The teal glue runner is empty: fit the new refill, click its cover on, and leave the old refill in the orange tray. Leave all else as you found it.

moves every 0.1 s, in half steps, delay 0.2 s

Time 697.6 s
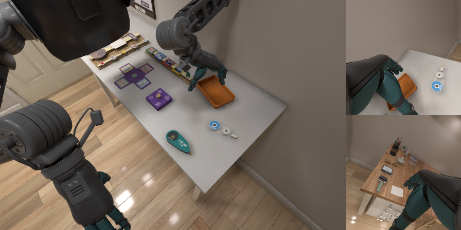C557 R464601259504600498551497414096t515488623i521606624m504606625r487607622e366592287 L526609351500600498404500474096t515512623i521394624m504394625r487393622e544557424

hold
R500496500 L500494500
R500482500e500482500 L500482500e500482500
R500464500e500464500 L500464500e500464500
R502448499e502452499 L500450500e500452500
R500446500e503452498 L500446500e500452500
R500452500e502456499 L500452500e500456500
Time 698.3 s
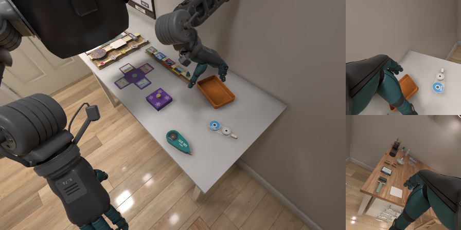C557 R464595259504600498551497414096t515488623i521606624m504606625r487607622e366586287 L526602351500600498404500474096t515512623i521394624m504394625r487393622e544551424

R500456500e500458500 L500456500e500458500
R500462500e500460500 L500462500e500460500
R500462500e500460500 L500462500e500460500
R500466500e498462501 L500466500e500462500
R500476500e497468502 L500476500e500468500
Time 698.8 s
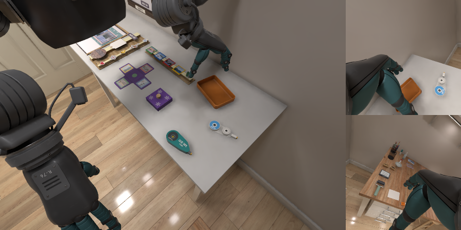C557 R464583259504600499551497414096t515488623i521606624m504606625r487607622e366575287 L526591351500600498404499474096t515512623i521394624m504394625r487393622e544540424

L500490500
hold
hold
hold
hold
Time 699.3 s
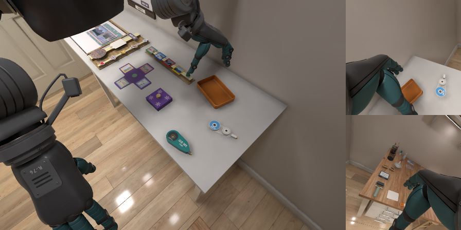C557 R464581259504600499551497414096t515488623i521606624m504606625r487607622e366572287 L526588351500600498403499474096t515512623i521394624m504394625r487393622e544536424

hold
Ri499500500m500495500r500499500
Ri497500500m500471496r500482501
Ri495500500m501446477r501452490
Ri495500500m502447460r502437461
Rm502468455r502456449
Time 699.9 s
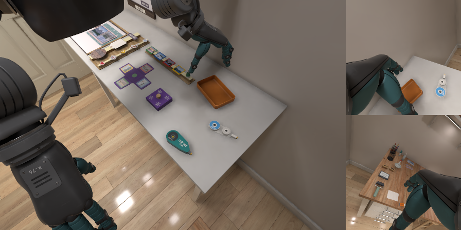C557 R464580259504600498551497414087t515488623i518605624m504575620r488585622e366571287 L526588351500600498403499474096t515512623i521394624m504394625r487393622e544536424

Rr502482461
Rr501498480
Rm500500496r500500492
Rm500500499r500500495
Lm500503500
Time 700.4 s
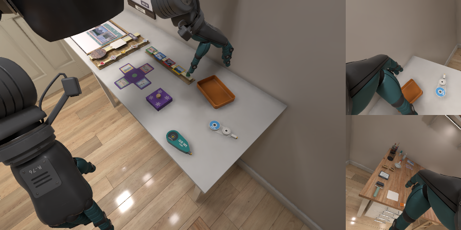C557 R464580259504600498551497414072t515488623i515605624m506544575r490540568e366571287 L526588351500600498403499474096t515512623i521394624m504394625r487393622e544536424

Li498500500m500520498r500513502
Li496500500m500547483r501546492
Li495500500m502556459r502561468
Lm502540454r502550450
Li498500500m502516467r502522457
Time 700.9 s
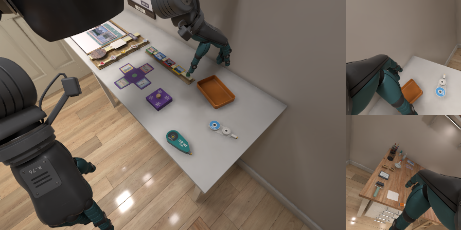C557 R464580259504600498551497414072t515488623i515605624m506544575r490540566e366571287 L526588351500600498404499474080t515512623i517394624m504441608r488438613e544536424

Lr501505478
Lm500500496r501502492
Lr500500495
Lr500499496
L499502496
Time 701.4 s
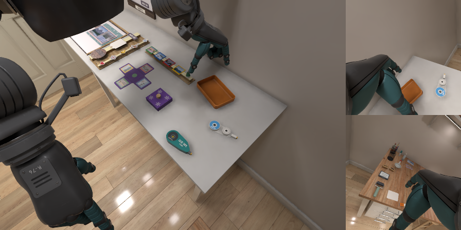C557 R464580259504600498551497414072t515488623i515605624m506544575r490540566e366571287 L526588351500600498403499474072t515512623i516395624m506456575r490461569e544536424

L498506487497504502500
L496512471492508503500e500522493
Re500498500 L496520456488512504500e496538488
L494528440486516505500e493552480
L494532430484520504500e490560480
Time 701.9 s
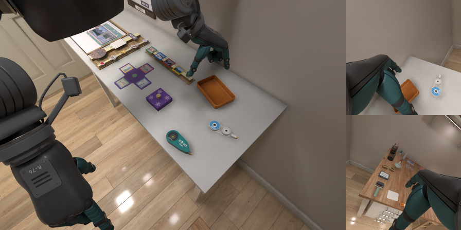C557 R464580259504600498551497414072t515488623i515605624m506544575r490540566e366571287 L525590346498600494402497478072t515512623i516395624m506456575r490460566e544540422

L496536422479522505500e487570482
L498540418479522505500e483578483
L502544417478522504500e477586485
L506548422478520501500e473590490
L511552430479518498500e468592496
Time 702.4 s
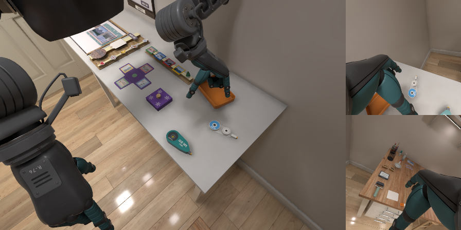C557 R464580259504600498551497414072t515488623i515605624m506544575r490540566e366571287 L524600326491598480400491498072t515512623i516395624m506456575r490460566e540558417

L517556441480516497500e464592501
L522558452484512494500e460588506
L527560466488510494500e460580509
L528558477491508491500e459570512
L526556489494506492500e463560514
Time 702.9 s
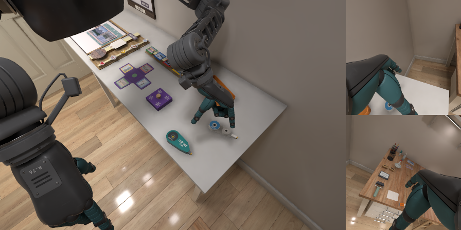C557 R464580259504600498551497414072t515488623i515605624m506544575r490540566e366571287 L528613312490594468401494512072t515512623i516395624m506456575r490460566e531580417

L521550495497504492500e468550513
L516538498498502494500e475536510
L512524499e483524507
L506512501
L503504500499500498500
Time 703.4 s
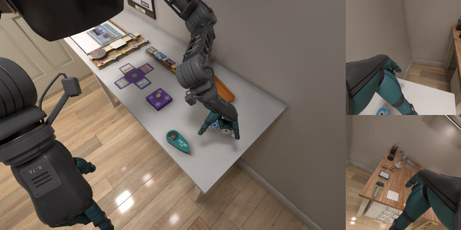C557 R464580259504600498551497414072t515488623i515605624m506544575r490540566e365571287 L534624310494594467401499515072t515512623i516395624m506456575r490460566e524591420

hold
L500500500
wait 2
R514520520502488499500t500505502i500494502
R525542539503474498500
R532554551505464497500t500504501
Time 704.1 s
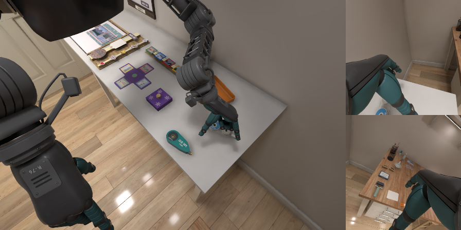C557 R464580259504600498551497414072t515488623i515605624m506544575r490540566e365572288 L534625310495594466401500516072t515512623i516395624m506456575r490460566e523591420

R531550547504462495500t500504501i500496501
R530548542505462494500t500508502i500492502m500500498r500500498
R528546542507462495500t500503501i500498501m500500499r500500499
R526542540507462495500t500499499i500503499m500499500r500500501
R526540536505462497500m500500501r500500501
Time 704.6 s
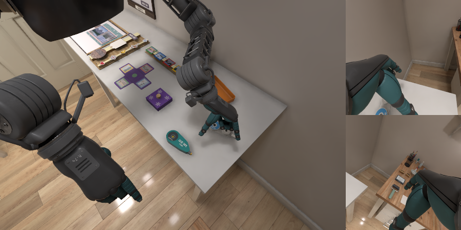C557 R472593270507600504575497434058t515497625i515595627m506544574r490540565e364578291 L534625310495594466401500515072t515512623i516395624m506456575r490460566e524591420

R524540534505462497500
R524540534506462498500
R524538534508462497500
R524536534508462497500
R523536533506462498500
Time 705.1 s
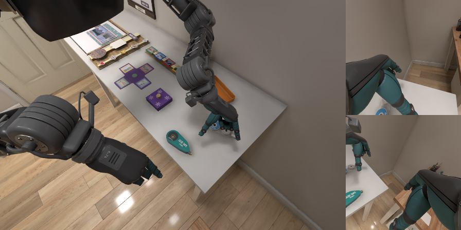C557 R478603280506599511593498462060t515494624i515596627m506544574r490540566e365581293 L534625310495594466401500515072t515512623i516395624m506456575r490460566e523591420

R523536533506462498500
R525536531506462498500
R526536533507462500500
R526538533506462501500
R524536534506462501500
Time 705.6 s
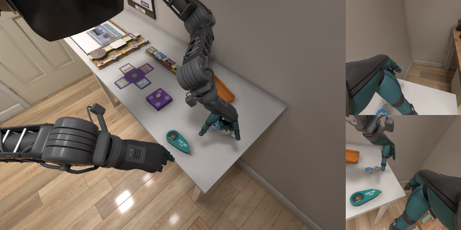C557 R484613289503598518600498495061t515494624i515596627m506544574r490540566e372585294 L534625310495594466401500515072t515512623i516395624m506456575r490460566e523591420

R524538534506462501500
R527538535506462501500
R528540536507462503500
R528540536507462503500
R528542539505462504500
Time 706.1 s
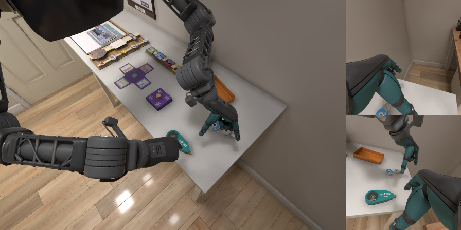C557 R491622298495597523596499528061t515494624i515596627m506544574r490540566e385587297 L534625310495594466401500515072t515512623i516395624m506456575r490460566e523591420

R529544541504462502500
R533546543504462502500
R535550546504462502500
R535550546502466503500
R530544542502472503500
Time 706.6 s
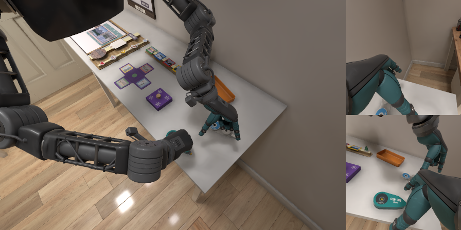C557 R498633308484596523581499558061t515494624i515596627m506544574r490540566e403587304 L534625310495594466401500515072t515512623i516395624m506456575r490460566e523591420

R519528526501482502500
R507512510
Lt505502500
hold
Lt507503500
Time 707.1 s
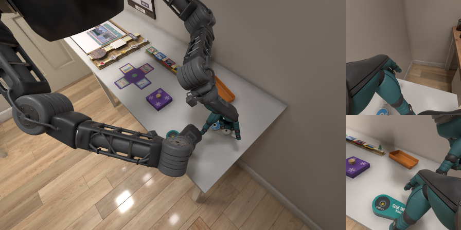C557 R503641315479595522570499572061t515494624i515596627m506544574r490540566e413585309 L534625310495594466401500516070t510510623i516395624m506456575r490460566e524591420

R501500502 Lt508503500
Lt509504500
R502512503t500506500i500501499 Lt510504499
R503534505500498503500i500501499
R503550505t500506500i500502499 Lt510504499
R502552503498498501500t500506500i500504498 Lt509502500
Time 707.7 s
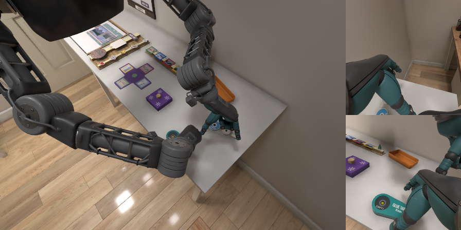C557 R503644315479595522570499571055t515499624i515594627m506544574r490540566e415585310 L534625310495594466401500516072t514513622i516395624m506456575r490460566e524591421

R499538498t500506500i500504498 Lt499499501
R499520498t500506500i500508498 Lt495498501
Rt500506500i500509498 Lt494498501
Rt500505500
Rt500505500
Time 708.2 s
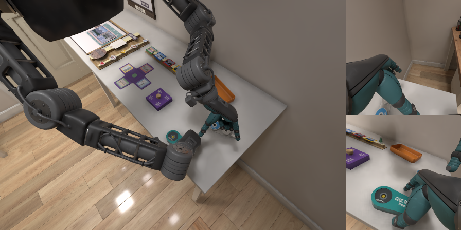C557 R503652315478595522569500572049t515507624i515598626m506544574r490540566e418586314 L534625310495594466401500516073t517513623i516395624m506456575r490460566e524591420

Rt500505500
hold
Rt500503500
Rt500503500
hold
hold
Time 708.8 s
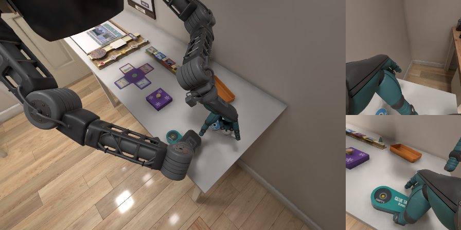C557 R503651315478595521569500572044t516514624i515602625m506544574r490540566e418586313 L534625310495594466401500515072t516512623i516395624m506456575r490460566e524591420

Rt500499500i500498500
Rt500503500i500493502m500500499r500500499
Rt500502500i500496500m500499500r500500501
Ri500495500m500500501
Rt500501500i500500499m500500501r500500501
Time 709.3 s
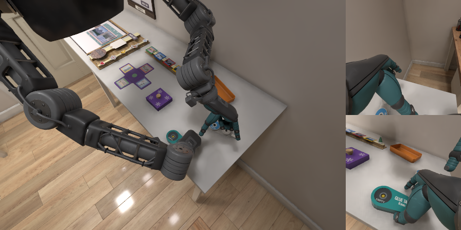C557 R503651315478595522569500572039t515516624i515598626m506544574r490540566e418586313 L534625310495594466401500515072t516512623i516395624m506456575r490460566e524591420

hold
Rt500505500i500502498
Rt500509500i500498498
Rt500496500
Ri500493499
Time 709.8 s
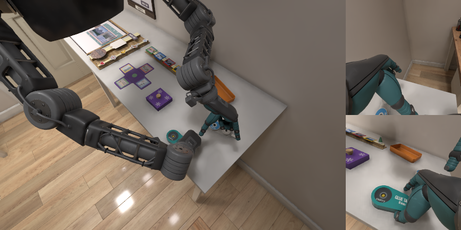C557 R503651315478595522569500572032t515520624i515592626m506543575r490540567e418586313 L534625310495594466401500515072t516512623i516395624m506456575r490460566e523591420

Ri500489500
Ri500488500
Ri500488500
Ri500488500
Rt500502500i500499500m500500499r500500499
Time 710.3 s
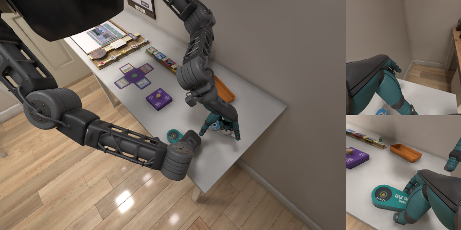C557 R503651315478595522569500572032t515514624i515578626m506543575r490540567e418586313 L534625310495594466401500515072t516512623i516395624m506456575r490460566e523591420

Rt500509499i500496499m500500498r500500498
Rt501514498i501492498m500500497r500500497
Rt501514498i501489498m500500497r500500497
Ri501489498m500500497r500500497
Rm500500497r500500497
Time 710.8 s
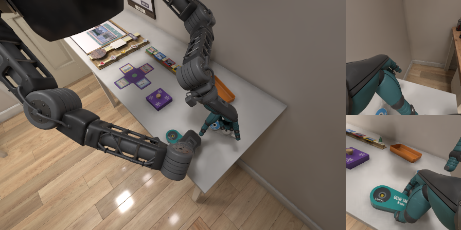C557 R503652315478595522569500572025t515519624i516573625m506544571r490540563e418586313 L534625310495594466401500515072t516512623i516395624m506456575r490460566e524591420

Rm500500497r500500497
Rt500511499m500500497r500500497
hold
Rm500500497r500501497
R500500500501504502500 L497502502t499491501i499504501
R499498498506516505500m500500497 L487506507
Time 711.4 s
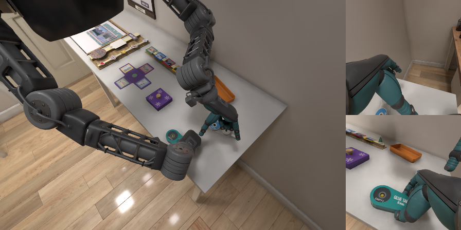C557 R503651315478595522569500572025t515519624i515573625m506544567r490540559e418586313 L534625310495594466401500515072t516512623i516395624m506456575r490460566e524591420

R499498496509528509500t501511498r500501499 L478512511t500493501i500504501
R499498496511534509500e471510487 L470518514t500496501i500505501
R500500497511536509500m500501499r500501499 L466520517t500499500
R498502497513534508500 L464520518500498500500i500503500
R498502497513534508500 L461522521
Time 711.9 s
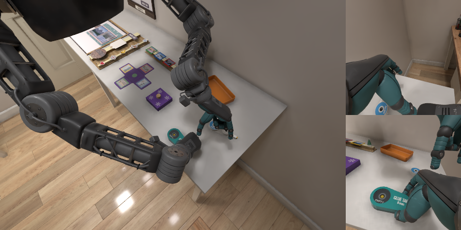C557 R503651315478592533584500555025t515519624i515573625m506544564r490542556e413588311 L529628313495594466401500515058t515503624i515402626m506456575r490460566e522594422

R499500496515534507500 L458524520t500502500
R497502495513534505500 L460522519
R495502496513534505500 L460522519501498502500
R495502496515534504500 L460524519e491512509
R498502497515534504500 L460524519e491510509
